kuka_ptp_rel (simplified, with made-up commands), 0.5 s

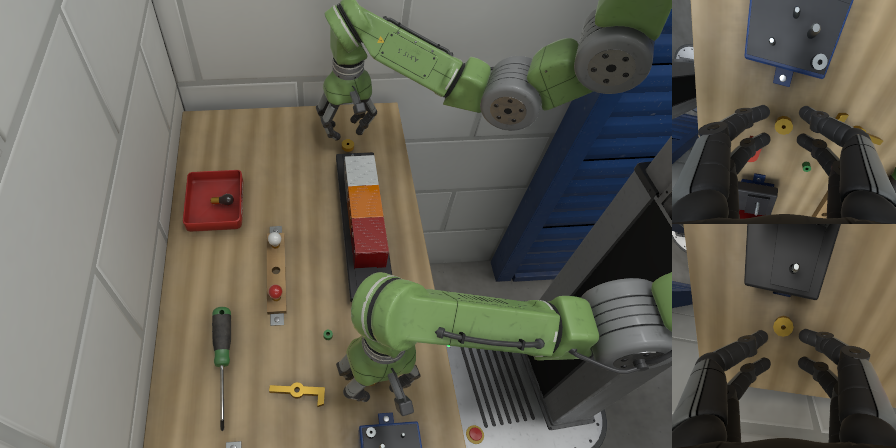R joints 32 -7 36 78 130 135 90, 419 -405 51, 0 0 -100, 99 14 0, 34, tips 18 -25 147, 18 25 147, -18 25 147, -18 -25 147. L joints -8 -10 40 76 130 135 -34, 465 141 52, -1 0 -100, 99 13 -1, 32, tips 18 24 147, 18 -24 147, -18 -24 146, -18 24 147. Torso joints 812. Base. Camera 582 393 881, -10 -55 -83, -99 16 2

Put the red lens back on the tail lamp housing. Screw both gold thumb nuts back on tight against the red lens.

R: PTP_REL {A1 0.05, A2 0.24, A3 -0.18, A4 0.17, A5 -0.34, A6 0.47, A7 -0.39}
L: PTP_REL {A1 -0.02, A2 0.21, A3 -0.22, A4 0.04, A5 -0.06, A6 0.09, A7 -0.04}
L: GRIP(33.6)
SET_torso({t1 -9.3})
